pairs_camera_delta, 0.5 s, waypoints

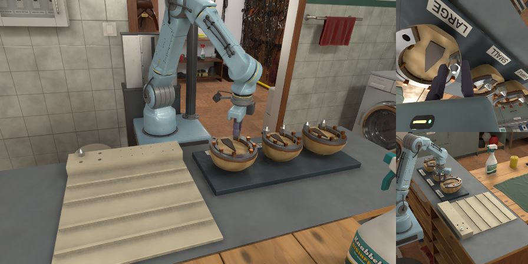R 136 -14 873, -3 89 46, 41 -41 82, 28. Base. Camera 486, 3 -90 -44

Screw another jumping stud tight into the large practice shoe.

position x=-14 y=+0 z=-2 rotation rx=+1.9 ry=-54.0 rz=-27.9 | base forward=+0 left=+0 turn_left=+0.0
